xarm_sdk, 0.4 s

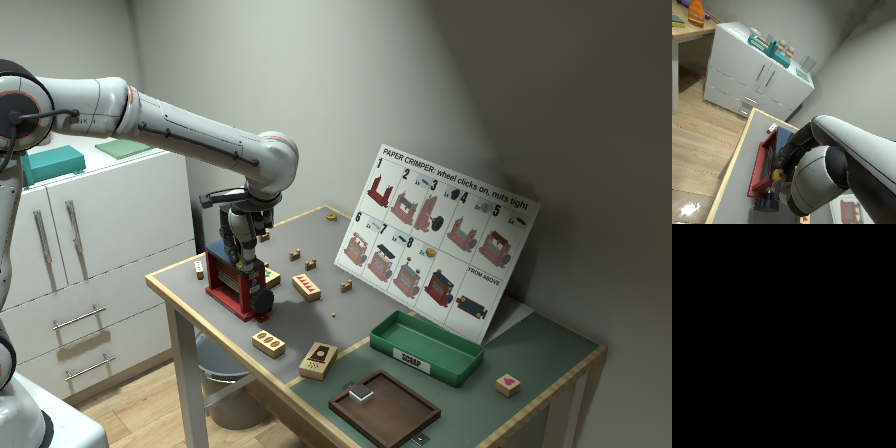R 579 -53 139, 0 1 -100, 50 86 1, 16, tips 19 48 175, 33 85 176, 9 85 176, -14 59 81, -31 59 73. Base. Camera -265 -852 831, 73 50 -47, 56 -83 0
arm.set_servo_cartesian([579.1, -52.7, 139.0, 179.6, -0.2, 149.8])
arm.set_gripper_position(97)
arm.move_thumb(18.9, 47.6, 175.1)
arm.move_index(32.9, 84.5, 176.4)
arm.move_middle(8.9, 84.6, 176.1)
arm.move_ring(-13.7, 58.6, 80.7)
arm.move_little(-30.8, 58.9, 73.3)
base.move(0.0, 0.0, 0.0)

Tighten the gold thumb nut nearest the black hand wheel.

arm.set_servo_cartesian([579.3, -51.4, 138.6, 179.3, 0.1, 132.7])
arm.set_gripper_position(1)
arm.move_thumb(26.0, 78.0, 163.7)
arm.move_index(30.5, 71.7, 171.9)
arm.move_middle(8.3, 72.3, 170.8)
arm.move_ring(-14.5, 61.0, 79.5)
arm.move_little(-30.5, 59.1, 72.8)
base.move(0.2, 0.1, 0.0)
